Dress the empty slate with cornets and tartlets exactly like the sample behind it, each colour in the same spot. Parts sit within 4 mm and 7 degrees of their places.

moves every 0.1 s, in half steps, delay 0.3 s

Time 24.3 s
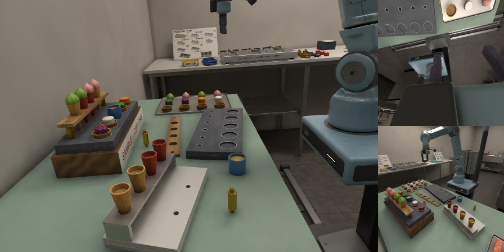C522 R527512484500600500505500600072e603444459

hold
B500505500
B500516500
B500531500
B500544501
B500552501
B499554500
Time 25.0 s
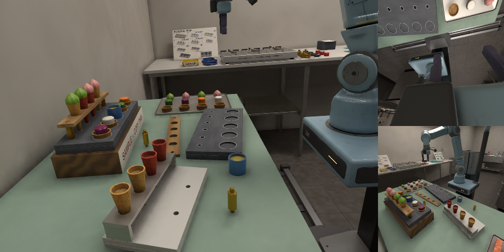C522 R527512478500600500505500600072e602444453

B499550500
B501541500
B501528501
B499513500
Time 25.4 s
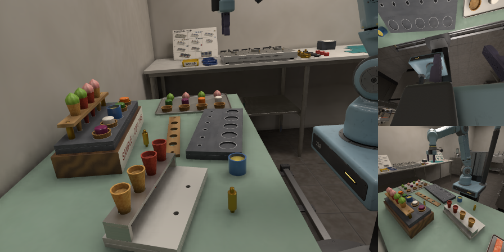C522 R526512454500600501505499600072e602444430

hold
hold
hold
hold
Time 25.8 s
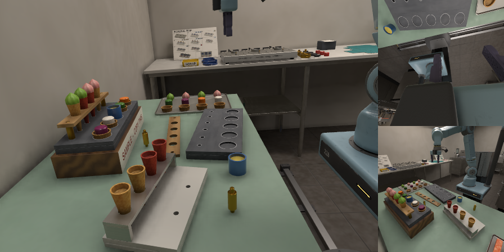C522 R526512447500600501505499600072e601444422

hold
hold
hold
R500508490500500500480
R498520474
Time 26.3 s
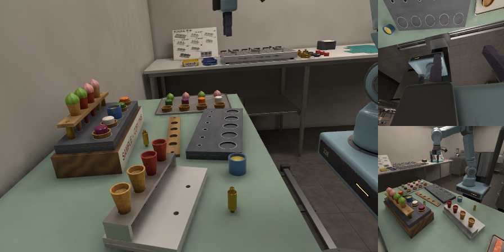C522 R526512447500600500505500600072e601444422

R497536451500502500500
R494548433
R494556423500504500500
R495560419500506500500
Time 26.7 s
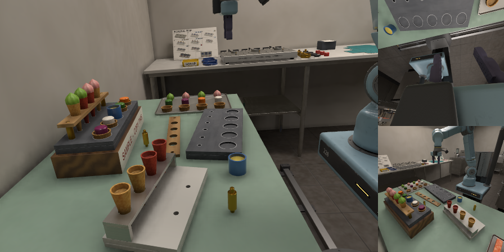C522 R525515443500600500505500600052e601444422

R497562418500506500500
R494562417500506500500
R494560417500508500500
R494560417500508500500
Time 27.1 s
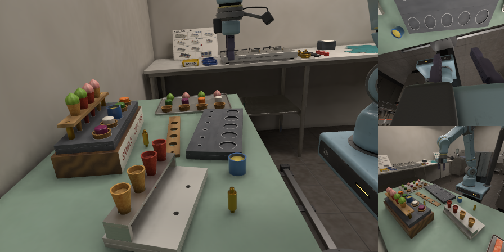C522 R524530424500600500509500600052e597444419

R495560419500506500500
R495562419500506500500
R494564417498506500500e441522496
R494562417498506500500e438524490
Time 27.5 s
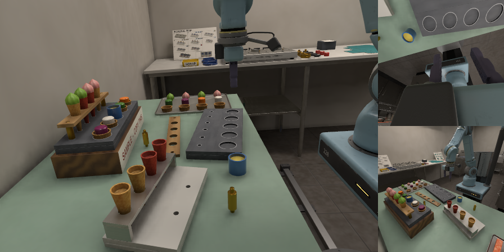C522 R522541408500600501514499599052e591446419

R493560421500506500500e437526478
R495558421500506500500
R496552431
R497542445500502500500
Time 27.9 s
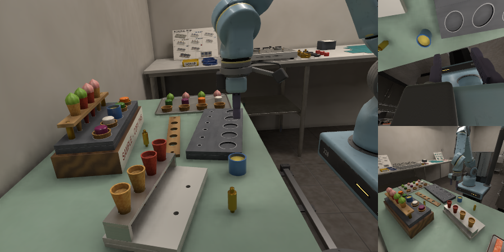C522 R520557388500600500519500598052e574452416

R497530464
R499518478
R500508490
hold
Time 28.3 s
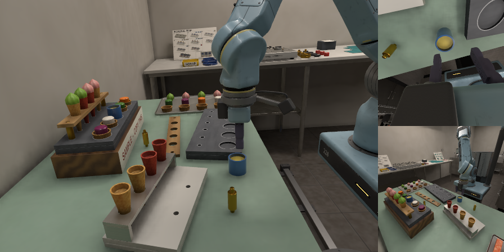C522 R520566376501600500521500598052e566456410

hold
hold
hold
hold
hold
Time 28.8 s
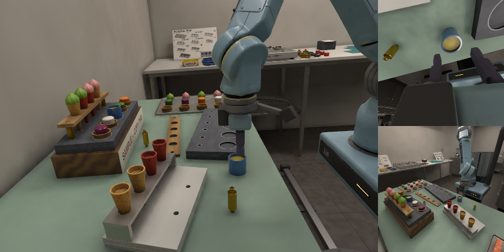C522 R519568374500600500520500598052e564458408

R496506501
R492512502
R492524502
R494534501
R494534501
R497528503
R499518502
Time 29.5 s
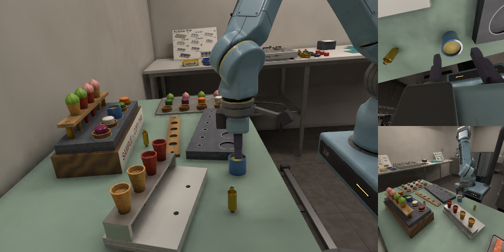C522 R518572374500600500521500598052e560460408

R500512502
hold
hold
hold
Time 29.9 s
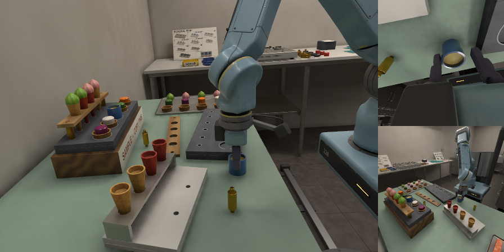C522 R517577375500600500520500598052e557463407

R500500500500500500485
hold
hold
hold
hold
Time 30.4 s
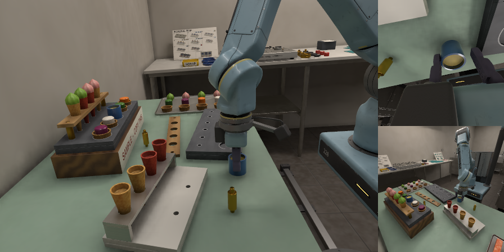C522 R518577375500600500520500598049e557463407

hold
R500500500500500500496
hold
hold
hold
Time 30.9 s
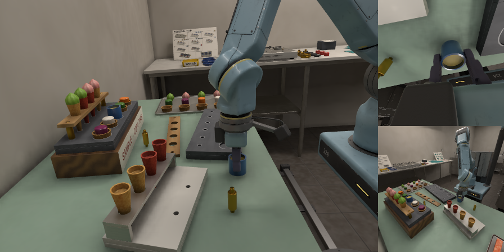C522 R518577375500600500520500598040e557463407

hold
R500488500
R499472504
R501458520
R502450541
R505456563e542474545
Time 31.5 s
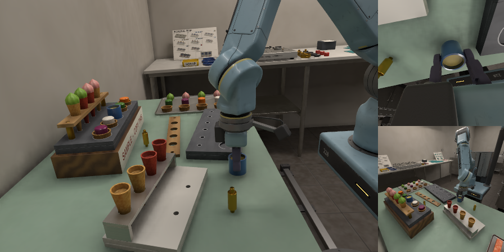C522 R517576375500600500520500598040e559461408

R506466583
R505480596
R505490598
R505496599
